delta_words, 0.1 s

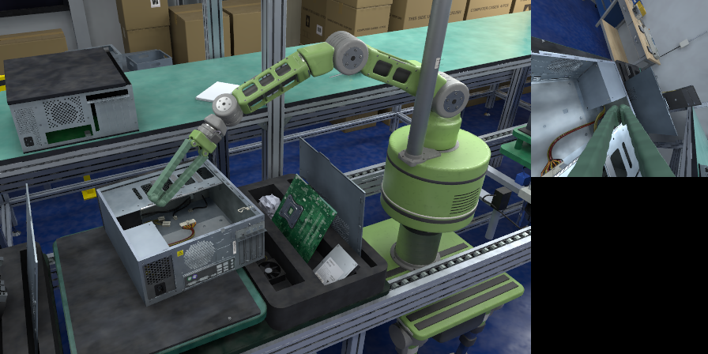R -301 776 1121, -60 58 -55, -63 -77 -13, 0. Camera 1846, 0 53 85, 100 0 0

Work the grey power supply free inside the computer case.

R left 7 down 6 near 5 cw 1 tipleft 1 open 1
